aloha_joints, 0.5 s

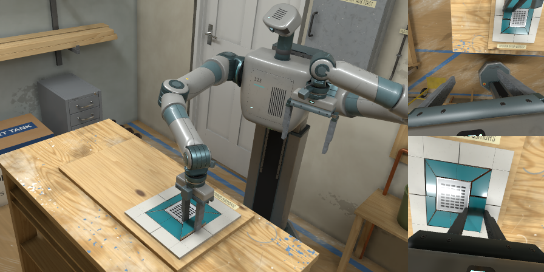R joints 92 1 -102 57 -82 81 -114, 720 43 50, 0 0 -100, 19 98 0, 47. L joints 120 54 -86 121 -60 104 -109, 444 275 328, 0 0 -100, 0 -100 0, 128. Torso joints 695. Camera 1594 582 974, -74 -44 -50, -55 83 8
[2.092, 0.949, -1.500, 2.114, -1.045, 1.822, -1.898, 1.00, 1.607, 0.016, -1.780, 0.999, -1.431, 1.414, -1.983, 0.37, 0.695]

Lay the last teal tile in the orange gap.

[2.092, 0.949, -1.500, 2.115, -1.045, 1.822, -1.897, 1.00, 1.598, 0.016, -1.784, 0.998, -1.437, 1.405, -1.982, 0.31, 0.695]
